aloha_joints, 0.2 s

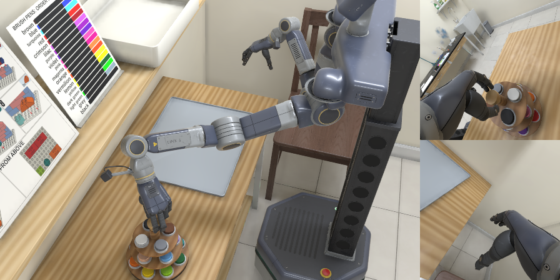R joints 6 12 33 119 16 -100 -33, 402 -341 118, 0 0 -100, 100 0 0, 96, tips 15 -12 123, 21 106 124, 4 106 125, -13 107 122, -28 104 102. L joints 27 77 31 26 -69 -102 92, 485 616 186, 0 0 -100, 76 -65 0, 42, tips 15 -18 124, 23 -75 126, 7 -76 126, -10 -40 66, -21 -39 59. Torso joints 556. Base. Camera 63 1384 1357, 22 -68 -70, -95 -31 0
[0.472, 1.340, 0.549, 0.451, -1.196, -1.787, 1.604, 0.44, 0.015, -0.018, 0.124, 0.023, -0.075, 0.126, 0.007, -0.076, 0.126, -0.010, -0.040, 0.066, -0.021, -0.039, 0.059, 0.098, 0.218, 0.577, 2.081, 0.285, -1.742, -0.570, 1.00, 0.015, -0.012, 0.123, 0.021, 0.106, 0.124, 0.004, 0.106, 0.125, -0.013, 0.107, 0.122, -0.028, 0.104, 0.102, 0.556, 0.000, 0.000, 0.000]

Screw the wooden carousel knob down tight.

[0.472, 1.340, 0.549, 0.452, -1.196, -1.787, 1.603, 0.34, 0.015, -0.023, 0.124, 0.023, -0.069, 0.126, 0.007, -0.071, 0.126, -0.010, -0.040, 0.066, -0.021, -0.039, 0.059, 0.098, 0.218, 0.577, 2.081, 0.285, -1.742, -0.571, 1.00, 0.015, -0.012, 0.123, 0.021, 0.106, 0.124, 0.004, 0.106, 0.125, -0.013, 0.107, 0.122, -0.028, 0.104, 0.102, 0.556, 0.000, 0.000, 0.000]
